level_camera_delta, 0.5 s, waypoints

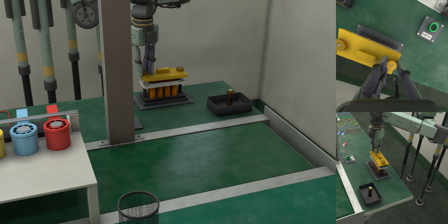R -75 510 1326, 0 100 0, -74 0 -67, 23. Camera 633, 0 45 89, 100 -1 0

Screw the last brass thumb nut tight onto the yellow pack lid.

R500500500500598500515
